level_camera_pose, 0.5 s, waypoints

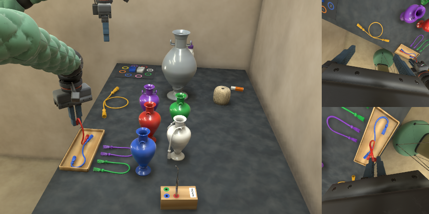R -270 537 824, 0 100 0, -80 0 -59, 9. L -207 330 1143, 0 100 0, 16 0 -99, 110. Camera 1448, 1 50 87, 100 -3 0
R432634456500600500420500441009 L448582536500600500516500401110

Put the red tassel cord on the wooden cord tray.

R432652443500600500420500441001 L448583536500600500516500401110
